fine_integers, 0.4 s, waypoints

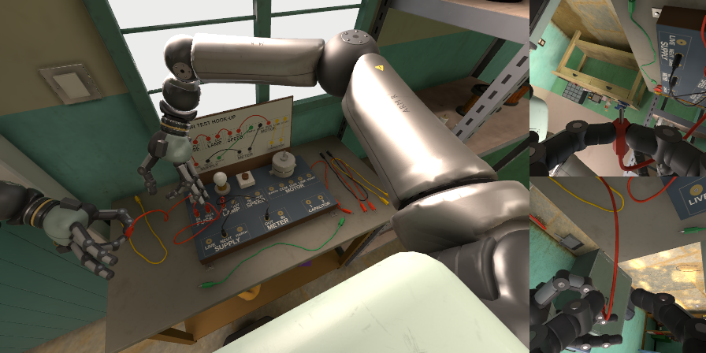R 501 73 257, -35 50 -80, -54 -80 -27, 22, tips 0 -20 145, 23 100 131, 0 19 146, -23 103 129. L 436 166 217, -46 -76 -45, 88 -34 -33, 6, tips 0 15 129, 23 -78 145, 0 -8 131, -23 -78 145. Base. Head -24 49. Camera 127 -30 660, 60 -27 -76, -41 -91 0
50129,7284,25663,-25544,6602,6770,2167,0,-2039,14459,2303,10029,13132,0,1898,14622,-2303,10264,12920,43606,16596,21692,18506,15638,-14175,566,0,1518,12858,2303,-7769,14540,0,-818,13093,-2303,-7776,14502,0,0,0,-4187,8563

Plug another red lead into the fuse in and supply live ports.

46611,11053,26484,-23167,4592,8054,2181,0,-2030,14467,2303,10341,12874,0,1844,14614,-2303,10301,12959,43636,16572,21675,18508,15637,-14176,0,0,-134,11710,2303,-7759,14548,0,1698,11068,-2303,-7874,14503,1,-7,-1,-4183,8563
